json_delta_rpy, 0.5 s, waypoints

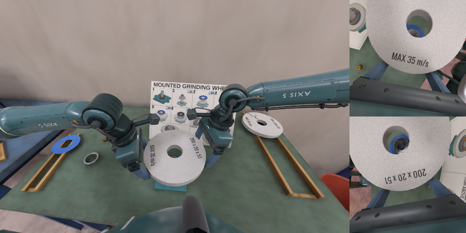R 376 -53 145, -10 25 -96, 95 31 -2, 97. L 316 129 147, 9 -25 -97, -95 -32 0, 97. Base. Camera 115 11 497, 78 9 -62, 12 -99 0

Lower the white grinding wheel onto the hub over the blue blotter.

{"right": {"position": {"x": -2.2, "y": 9.8, "z": 4.6}, "rotation": {"roll": 1.9, "pitch": -0.1, "yaw": -0.7}, "grip": 0.87}, "left": {"position": {"x": 0.5, "y": -9.1, "z": 4.0}, "rotation": {"roll": -1.8, "pitch": -0.8, "yaw": -1.1}, "grip": 0.87}, "base": {"forward": 2.4, "left": 5.7, "turn_left": 1.1}}
